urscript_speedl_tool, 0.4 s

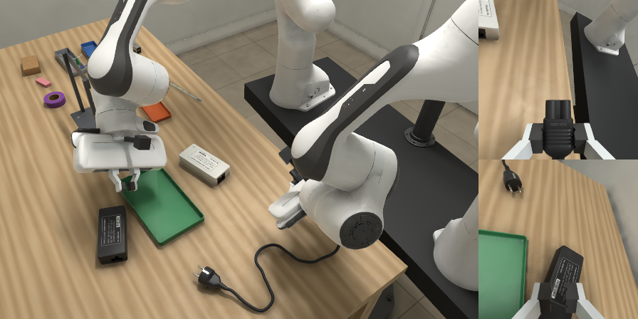R -236 676 581, 20 53 -83, -75 -47 -48, 12. L 143 688 610, -18 52 84, 78 -45 44, 25. Camera 795, 0 72 70, 100 -1 0

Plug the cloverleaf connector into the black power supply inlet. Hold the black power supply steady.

speedl(in_tool([-0.077, 0.030, 0.012, 0.16, -0.47, 0.91]), a=5) # right
rq_move(32) # right
speedl(in_tool([0.000, 0.000, 0.000, 0.00, 0.00, 0.00]), a=5) # left
rq_move(255) # left
